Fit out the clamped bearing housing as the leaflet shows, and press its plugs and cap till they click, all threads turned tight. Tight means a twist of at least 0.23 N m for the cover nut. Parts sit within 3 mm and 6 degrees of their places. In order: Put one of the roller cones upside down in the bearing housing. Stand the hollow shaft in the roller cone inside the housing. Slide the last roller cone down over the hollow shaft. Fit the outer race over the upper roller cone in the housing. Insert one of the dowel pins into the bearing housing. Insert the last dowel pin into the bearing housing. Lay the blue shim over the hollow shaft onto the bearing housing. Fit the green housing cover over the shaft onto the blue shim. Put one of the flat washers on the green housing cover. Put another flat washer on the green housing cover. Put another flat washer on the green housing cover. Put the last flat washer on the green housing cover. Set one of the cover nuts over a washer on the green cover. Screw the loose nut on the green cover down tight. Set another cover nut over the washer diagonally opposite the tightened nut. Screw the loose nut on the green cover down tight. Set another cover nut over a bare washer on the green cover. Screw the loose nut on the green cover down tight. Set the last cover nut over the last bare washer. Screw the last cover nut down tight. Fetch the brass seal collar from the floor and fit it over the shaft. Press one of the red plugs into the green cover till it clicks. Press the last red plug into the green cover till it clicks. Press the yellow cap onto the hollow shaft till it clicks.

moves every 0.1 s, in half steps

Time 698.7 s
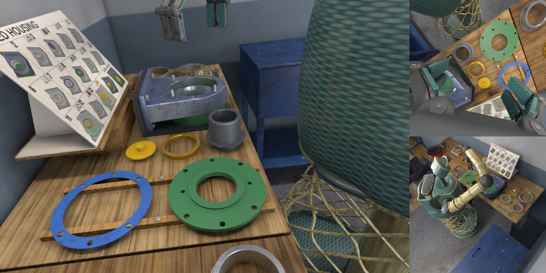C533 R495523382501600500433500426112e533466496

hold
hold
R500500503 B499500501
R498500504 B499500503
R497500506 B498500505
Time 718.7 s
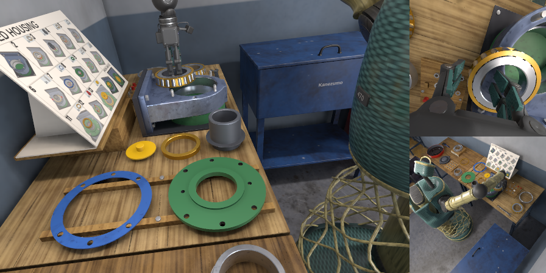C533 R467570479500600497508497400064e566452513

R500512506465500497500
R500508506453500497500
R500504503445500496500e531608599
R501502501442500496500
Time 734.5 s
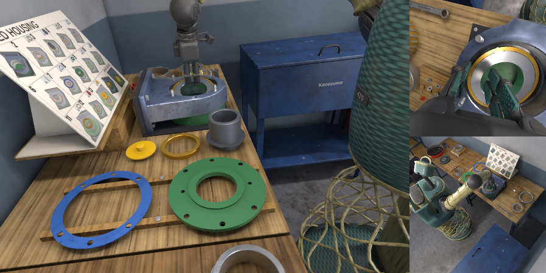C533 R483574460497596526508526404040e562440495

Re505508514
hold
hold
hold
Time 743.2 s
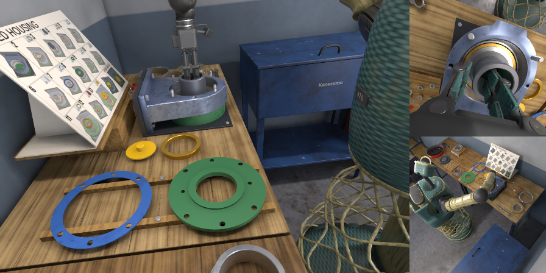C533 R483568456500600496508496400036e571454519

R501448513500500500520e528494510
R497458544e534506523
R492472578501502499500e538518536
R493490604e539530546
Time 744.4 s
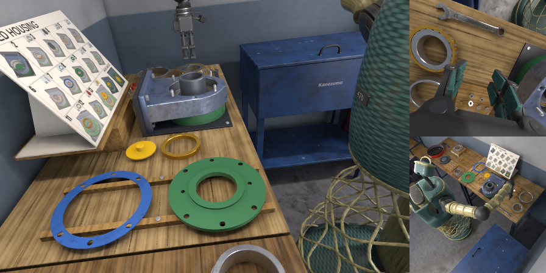C533 R478569518500600497508497400056e590474542

R490540623e505540523
R489540621e499540520
R489540618503500500500e494540517
R489538616e488536514
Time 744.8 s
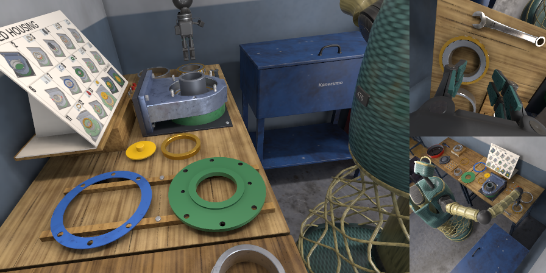C533 R476578545500600497508497400056e590483546

R491534609504500502500e488532511
R494524582e487524507
R495516554e490516504
R496506525e493506501
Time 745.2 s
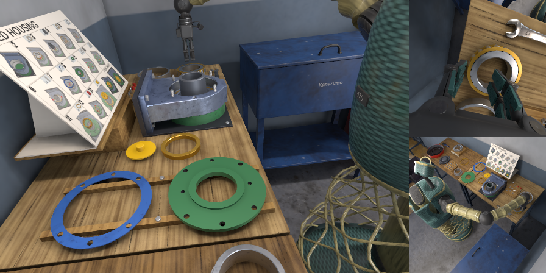C533 R474584564500600498508498400056e588489548

R498500504503500500500e497502500
hold
hold
hold
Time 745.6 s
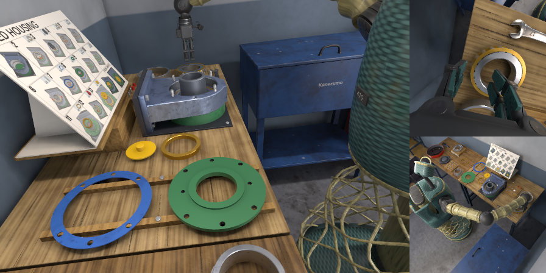C533 R474584564500600499508499400056e588489548

hold
R500498500
R500498500
hold
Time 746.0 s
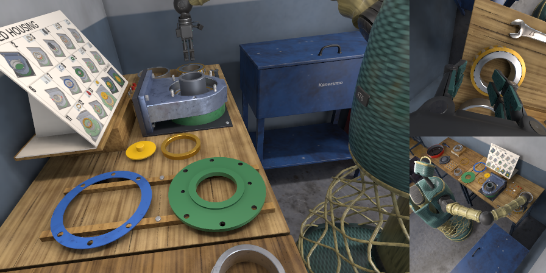C533 R474584564500600499508499400056e588489548

hold
hold
R500510497
R500524500
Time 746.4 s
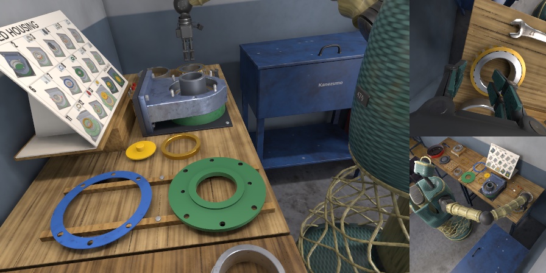C533 R474584564500600499508499400056e587489548

R501536501
R501540501
R501536499
R501528499
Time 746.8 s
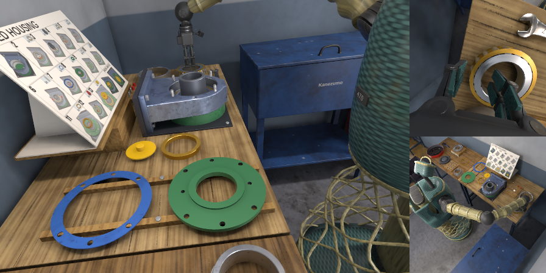C533 R474593565500600499508499400056e585491548

R500514497
R500502497500500500460
R501498499500500500460
R501498499500500500460
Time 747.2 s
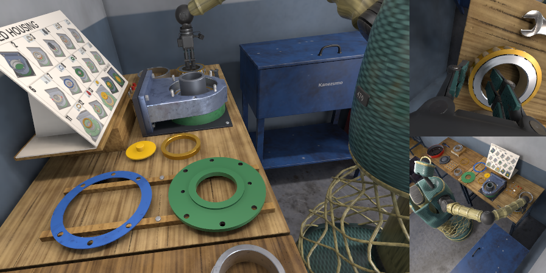C533 R474595564500600499508499400048e585492548

R501498499500500500462
hold
hold
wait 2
R502482493
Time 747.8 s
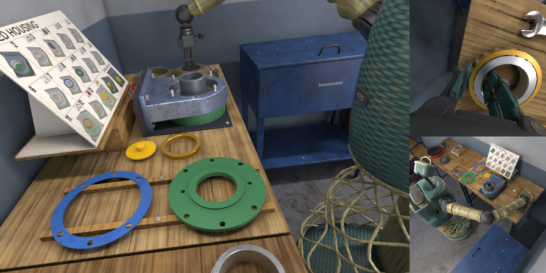C533 R474595565500600499508499400034e585492548

R502464485e511490500
R502442458e517480498
R505426428e520470495
R506410405e523466493
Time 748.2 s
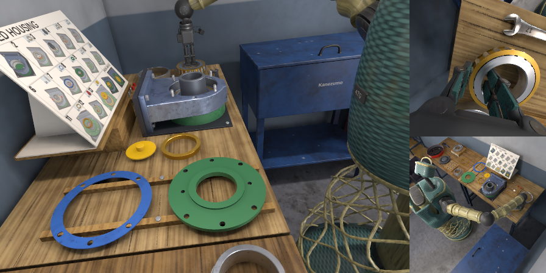C533 R476587557500600501508501400035e588487547

R505410393
R505418384494500500500
R505426378e512482495
R505430378492498500500e513490499
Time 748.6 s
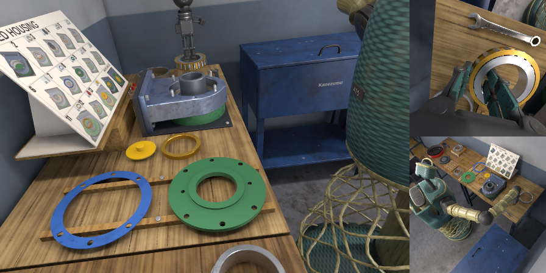C533 R477573535500600501508501400035e590476543

R505436384e510490499
R505440387e509490498
R506444388e507492496
R509448394492500500500
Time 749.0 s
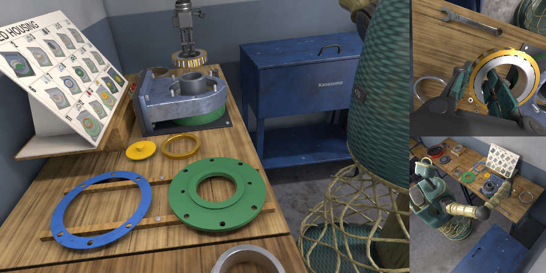C533 R479563510500600501508501400034e589468537

R510452399
R508456403e499488493
R510464407490500501500e492486488
R510472410e487480480
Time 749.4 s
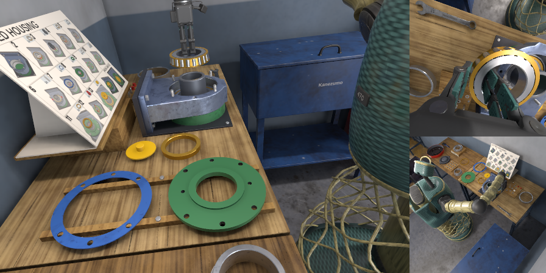C533 R481556488500600499508499400034e587461532

R509474400489500500500
R509476383
R509488386e470482470
R507500413e475496485
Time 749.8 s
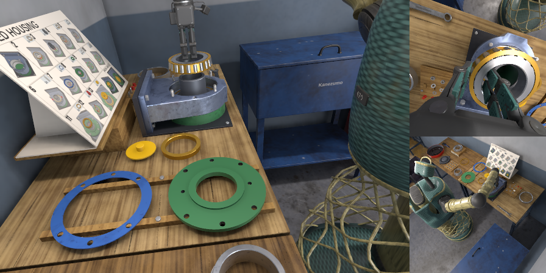C533 R483555465500600498508498400034e581453523

R504508448e483506496
R504506483e493510507
Re502512511
R502486496492500500500
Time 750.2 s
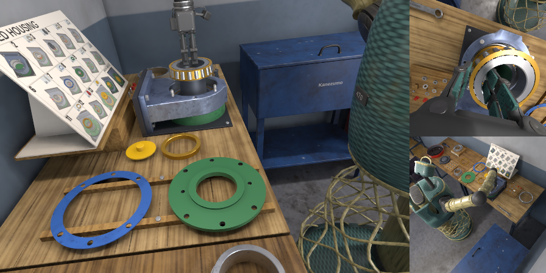C533 R483558462500600497508497400034e578453521

hold
R502488496493500501500
R501492501492500500500
hold
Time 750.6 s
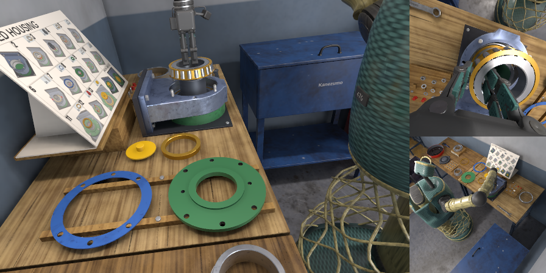C533 R483557461500600495508495400034e578454522

R500488497
R502488496493500501500
hold
R501494499494500500500
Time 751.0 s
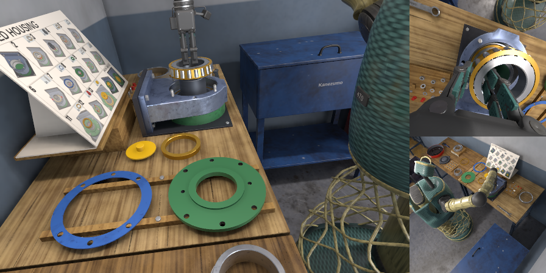C533 R483557461500600494508494400034e578454523

R500504497496500498500
R500510494
R502510496
R501508499
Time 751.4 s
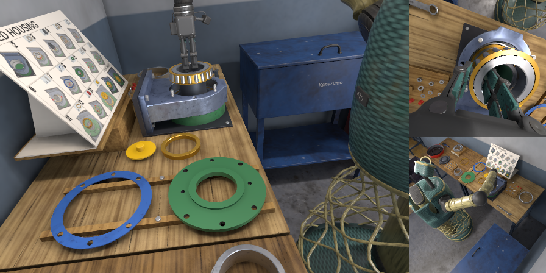C533 R483561461500600495508495400034e576454522

R503506500
R503504497
R502496496
R502498496500500500513
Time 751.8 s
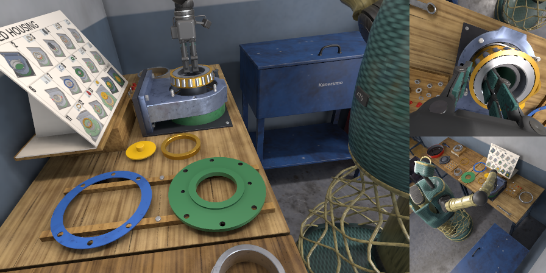C533 R483564461501600495508495400035e575455522

hold
hold
hold
R501496499494500500500
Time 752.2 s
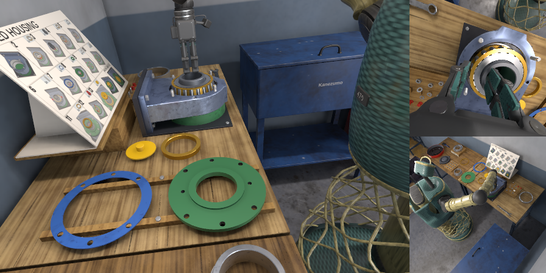C533 R483564461500600496508496400048e575454520

hold
hold
hold
hold
hold
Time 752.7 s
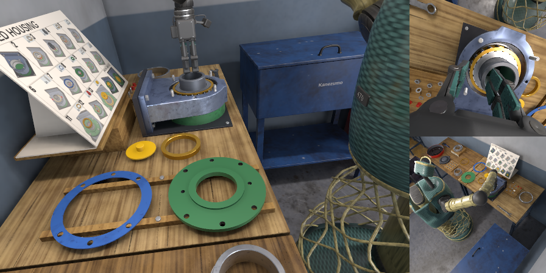C533 R483564461501600495508495400048e575455522

hold
hold
hold
R501500499
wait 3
R500484503
R495472510500500500488
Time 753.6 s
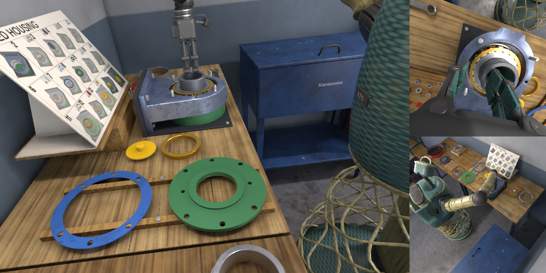C533 R483563461501600495508495400048e576455522

R483468532
R471474557e509516519
R454486583e503526524
R446500601503500500500e493532522
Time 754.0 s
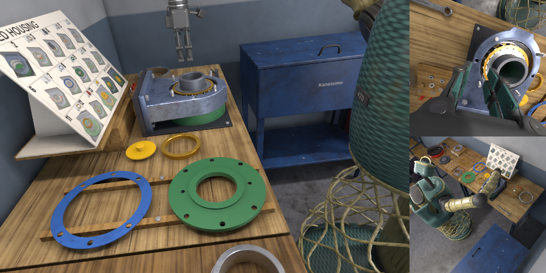C533 R477557473501600494508494400036e578457525

R443510609e486534521
R443518609e482534519
R444524608503500500500e477536516
R443528607504500502500e473536512
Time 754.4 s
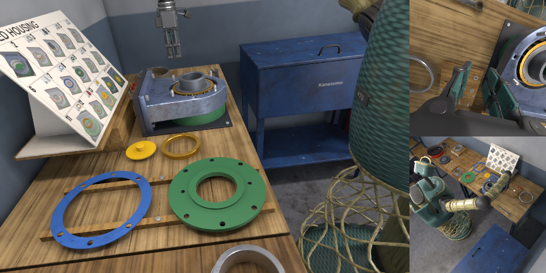C533 R464561496501600495508495400036e574465529

R443532607e468538510
R443532604e466538507
R443534604e460542504
R445534602504500502500e457544501
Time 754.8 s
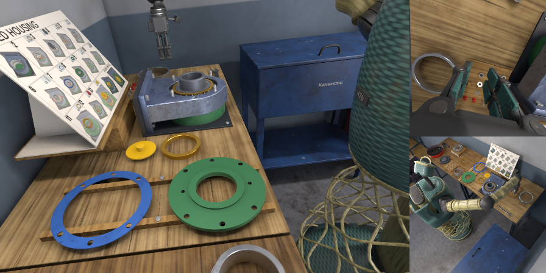C533 R452568519501600496508496400036e566474531

R446536604e453546499
R445536602e448550496
R443538604504500502500e444554492
R443540601
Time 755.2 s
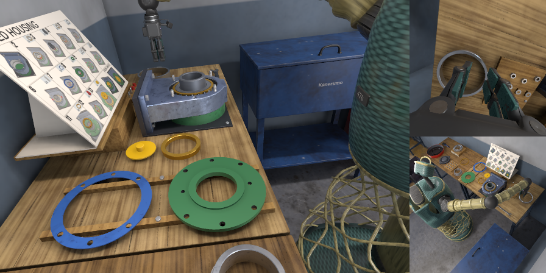C533 R440576542501600498508498400036e555486530

R446536595
R451532588504500502500
R463524569
R474514543
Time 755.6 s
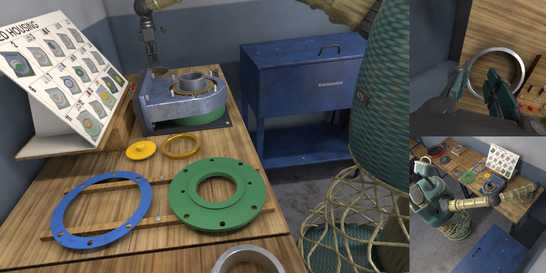C533 R430583561501600498508498400036e541499526

R486504521503500503500
hold
hold
hold
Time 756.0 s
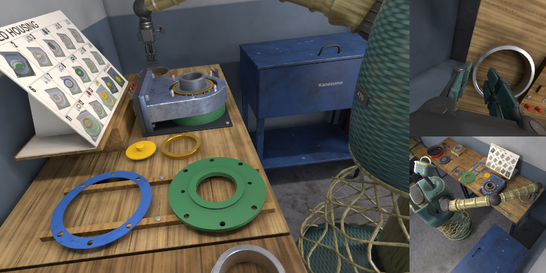C533 R428584564500600499508499400036e539501525

hold
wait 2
R500496497
hold
hold
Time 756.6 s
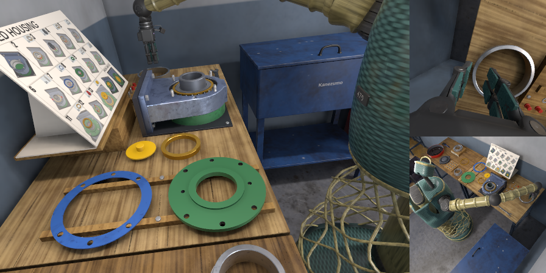C533 R428584564500600500508500400036e539501525

hold
R501510501
R501524504
R501536504
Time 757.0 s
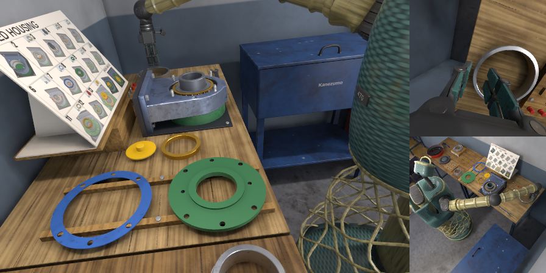C533 R428587565500600500508500400036e539502525

R501540501
R500538500e497524506
R499528499
R501514499
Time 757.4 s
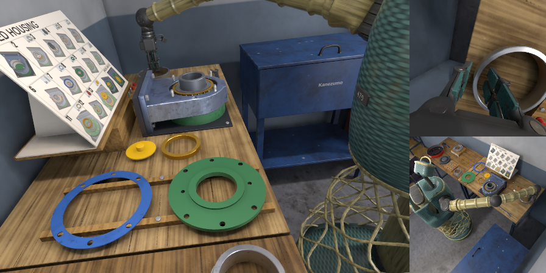C533 R428595565500600499508499400036e538507526

R501502499500500500464
hold
hold
hold
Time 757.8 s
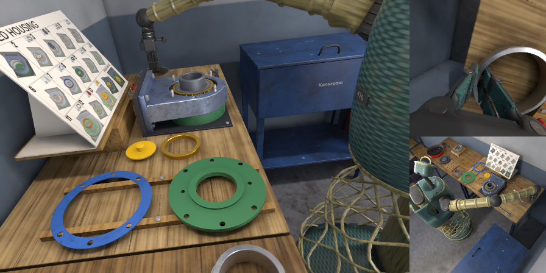C533 R428595565500600500508500400012e538507526

hold
hold
R503482494
R506464486
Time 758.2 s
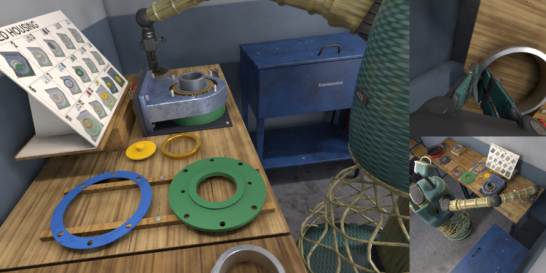C533 R428594565500600501508501400012e539506526

R515438470
R528416450
R537412434
R543418420e560436518
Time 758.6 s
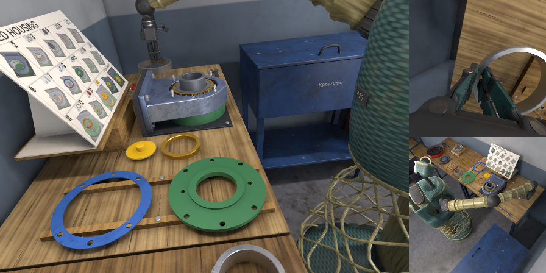C533 R435579554499600502508502400012e547492528

R545430413
R548438413
R551444410
R551446405e552456509
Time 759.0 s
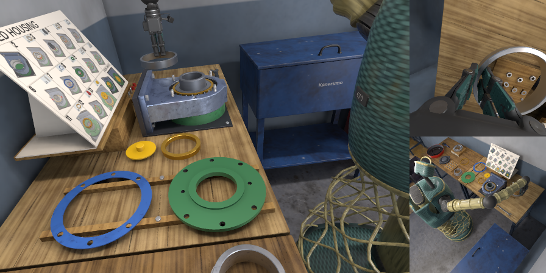C533 R445568535499600502508502400012e560479530

R551452402
R552456403493500498500
R552462403
R552462400e538470500
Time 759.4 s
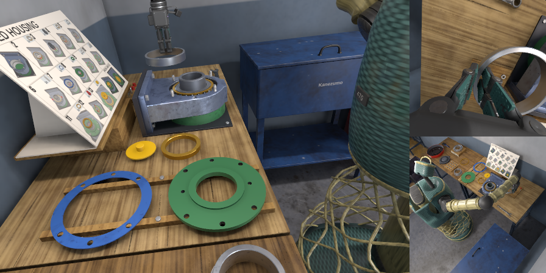C533 R456560515499600501508501400012e570469530

R554466399
R555470398
R554476399e527474494
R552480400
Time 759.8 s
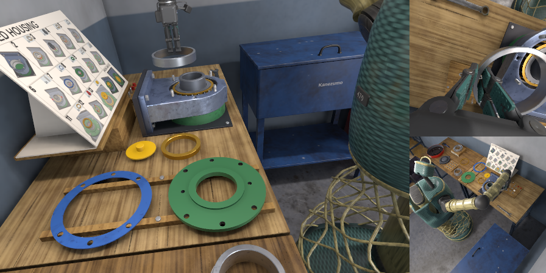C533 R468556493499600501508501400012e577461528

R553484398
R553488398493500498500e515478489
R551496402e512486492
R546502417e505488490
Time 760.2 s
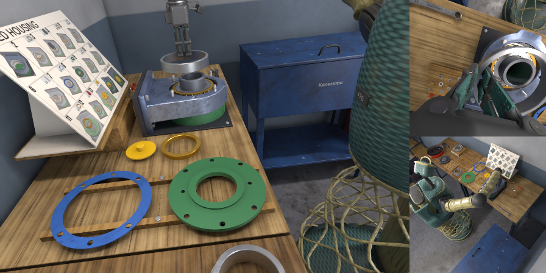C533 R479555473500600500508500400012e580455524

R532508438
R519508458
R511504479
hold
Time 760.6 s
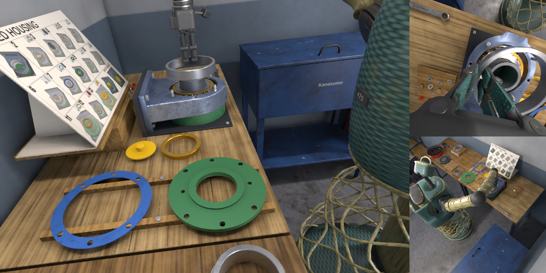C533 R483557466500600499508499400012e579453521

hold
R499494499494500500500
R500494497
R500496497
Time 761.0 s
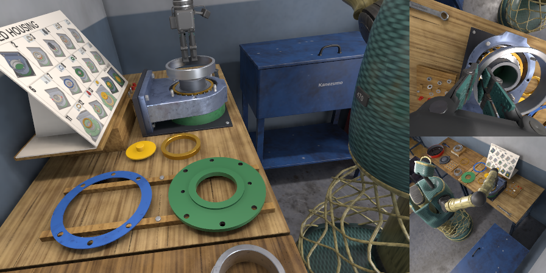C533 R483557466500600499508498400012e579453522

R500508497
R499524496499500499500
R500538497e479506495
R500542497500500500500e479510498
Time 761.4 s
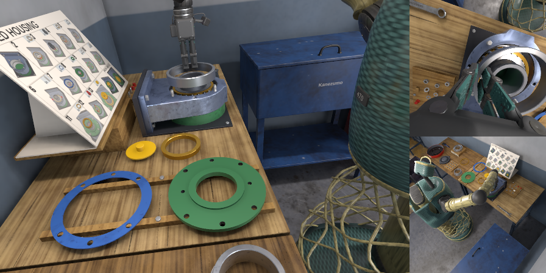C533 R482563465501600500508500400012e576453520

R503536497e483516505
R503526497e490516507
R501520499e491516508
R501516499e493514507
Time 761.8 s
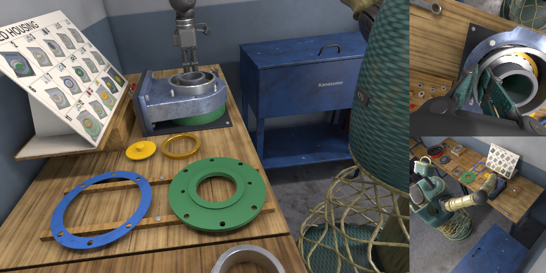C533 R483571465500600500508500400012e573455521

R500510500e492508500
R500508497503500497510e490504498
R499502496503500497508
R499500496501502499500
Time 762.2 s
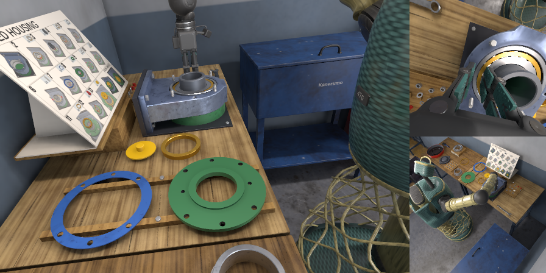C533 R482572465500600500509500400020e572456521

hold
hold
hold
hold
hold
